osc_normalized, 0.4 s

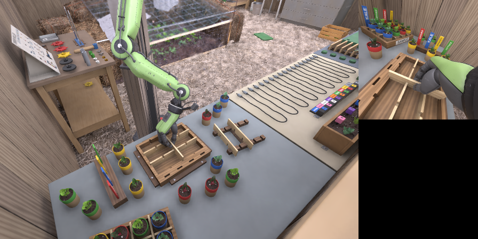R 278 -550 874, 20 -17 -97, -66 -75 0, 1, tips 15 38 125, 24 55 125, 7 55 125, -10 43 56. Base. Camera 449 -1008 1485, -20 69 -69, 97 26 -2

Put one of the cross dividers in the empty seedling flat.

[-0.004, -0.004, -0.015, 0.000, 0.000, 0.000, 1.00, 0.004, 0.007, -0.005, 0.000, 0.000, 0.000, 0.000, 0.000, 0.000, 0.000, 0.000, 0.000, 0.000, 0.000, 0.000]
